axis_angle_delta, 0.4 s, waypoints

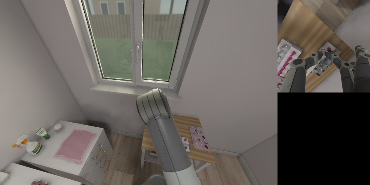R 579 232 137, 6 6 -100, 69 72 9, 6, tips 0 -17 175, 30 105 172, 0 12 178, -30 104 172. Base. Camera 21 187 891, 74 28 -62, 35 -94 0

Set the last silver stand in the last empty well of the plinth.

position: -3.2 -10.6 0.1; rotation: 0.18 -0.10 0.98 7.9; gripper: 0.0; thumb: 0.0 1.3 -0.5; index: 0.0 -0.5 0.3; middle: 0.0 -2.0 -0.9; ring: 0.0 -0.5 0.2
base: 0.0 0.0 0.0
